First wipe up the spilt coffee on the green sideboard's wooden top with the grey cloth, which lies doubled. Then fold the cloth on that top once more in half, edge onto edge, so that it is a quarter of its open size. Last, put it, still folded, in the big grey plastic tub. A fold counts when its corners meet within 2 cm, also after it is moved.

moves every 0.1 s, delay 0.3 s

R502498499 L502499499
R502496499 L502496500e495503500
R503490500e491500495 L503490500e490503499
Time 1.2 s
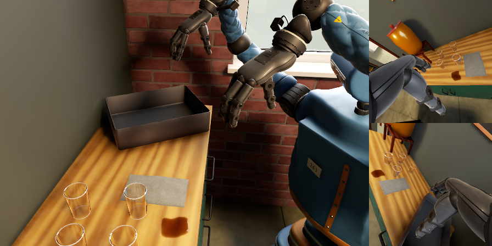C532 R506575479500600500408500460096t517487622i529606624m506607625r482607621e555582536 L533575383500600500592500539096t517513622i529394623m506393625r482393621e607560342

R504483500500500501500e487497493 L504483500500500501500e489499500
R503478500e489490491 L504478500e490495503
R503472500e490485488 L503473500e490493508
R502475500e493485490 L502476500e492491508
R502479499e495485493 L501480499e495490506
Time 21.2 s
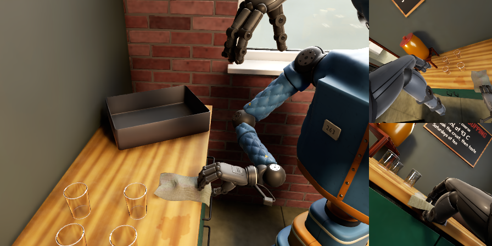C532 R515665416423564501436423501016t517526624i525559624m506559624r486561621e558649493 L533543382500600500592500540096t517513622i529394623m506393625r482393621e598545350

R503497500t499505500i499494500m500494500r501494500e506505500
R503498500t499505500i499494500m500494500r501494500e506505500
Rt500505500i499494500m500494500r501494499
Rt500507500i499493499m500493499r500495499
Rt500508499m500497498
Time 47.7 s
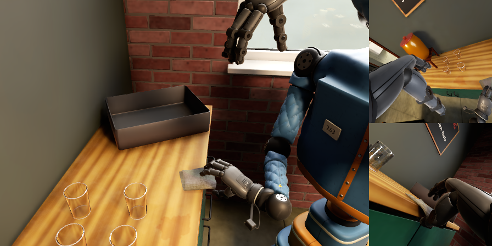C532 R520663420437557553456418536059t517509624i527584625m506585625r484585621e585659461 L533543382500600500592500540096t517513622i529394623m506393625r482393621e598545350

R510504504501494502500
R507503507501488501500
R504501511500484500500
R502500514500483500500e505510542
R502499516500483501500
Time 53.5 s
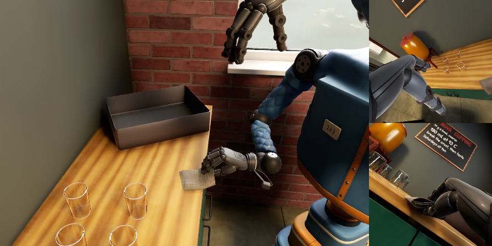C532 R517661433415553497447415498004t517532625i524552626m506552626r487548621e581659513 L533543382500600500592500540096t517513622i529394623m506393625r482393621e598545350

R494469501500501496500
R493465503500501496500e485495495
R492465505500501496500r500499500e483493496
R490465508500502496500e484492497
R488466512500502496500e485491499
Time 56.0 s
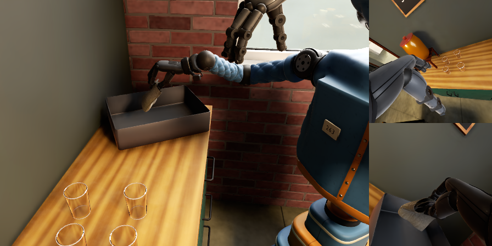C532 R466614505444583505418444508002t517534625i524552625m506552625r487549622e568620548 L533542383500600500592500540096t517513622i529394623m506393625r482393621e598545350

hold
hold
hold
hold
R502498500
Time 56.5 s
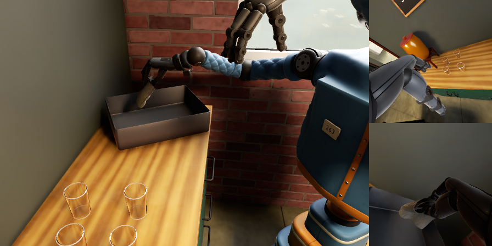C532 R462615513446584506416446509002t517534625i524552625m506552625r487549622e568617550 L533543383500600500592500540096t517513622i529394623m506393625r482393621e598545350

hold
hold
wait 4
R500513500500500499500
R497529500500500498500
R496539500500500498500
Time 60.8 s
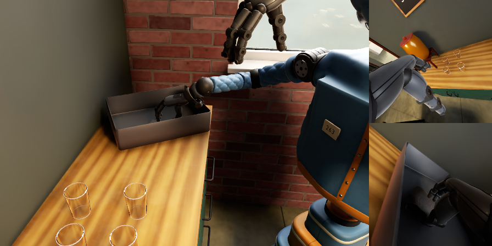C532 R482655511473596503404473510050t516513624i527580625m506580624r484580621e582626553 L533542383500600500592500540096t517513622i529394623m506393625r482393621e598545350

R503449500501500504500e492479506
R505448500501500505500e493478506
R505453499501500505500
R504463499500500504500
R503476500500500502500
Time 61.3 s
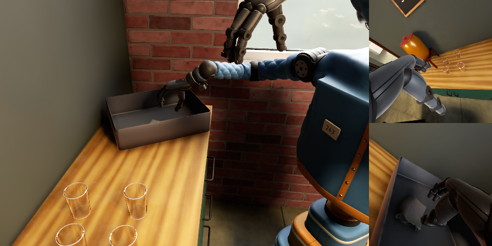C532 R483635511470595503405470510050t516513624i527580625m506580624r484580621e578616557 L533543383500600500592500540096t517513622i529394623m506393625r482393621e598545350

R502489500
hold
R502499500500500501500
hold
R502498499
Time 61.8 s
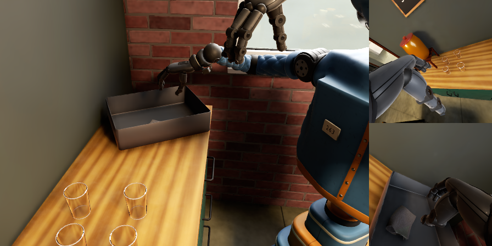C532 R483621511466594504406466509050t516513624i527580625m506580624r484580621e577612557 L533543383500600500592500540096t517513622i529394623m506393625r482393621e598545350

hold
R504499499
R514499499
R526498499
R535498498
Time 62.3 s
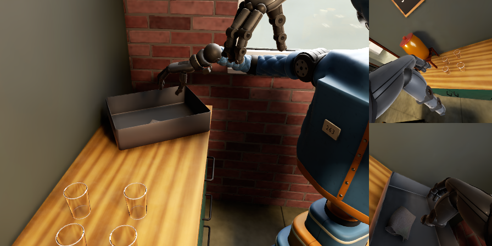C532 R484621511465594504407465509050t516513624i527580625m506580624r484580621e577613557 L533543383500600500592500540096t517513622i529394623m506393625r482393621e598545350

R540498498
R541499498
R539499498
R532499498
R523499498
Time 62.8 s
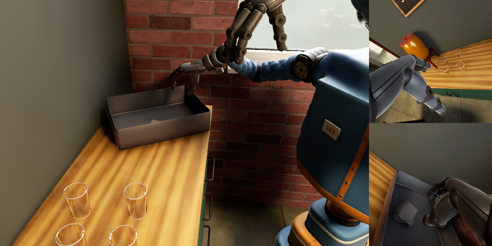C532 R500621510465594504407465509050t516513624i527580625m506580624r484580621e587626556 L533542383500600500592500540096t517513622i529394623m506393625r482393621e598545350

R513498499500500499500
hold
hold
hold
hold
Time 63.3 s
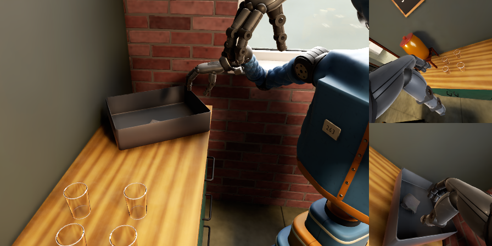C532 R512621510466594504407465510050t516513624i527580625m506580624r484580621e592630555 L533543383500600500592500540096t517513622i529394623m506393625r482393621e598545350

hold
hold
hold
hold
hold
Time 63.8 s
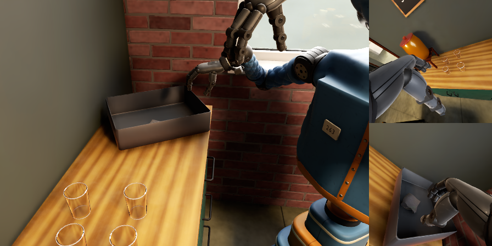C532 R512621510466594504407466510050t516513624i527580625m506580624r484580621e592630555 L533543383500600500592500540096t517513622i529394623m506393625r482393621e598545350

hold
hold
hold
hold
hold
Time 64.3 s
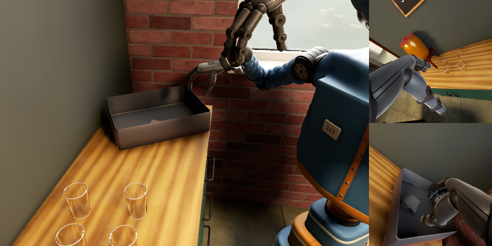C532 R512621510466594504407466510050t516513624i527580625m506580624r484580621e592630555 L533543383500600500592500540096t517513622i529394623m506393625r482393621e598545350

done
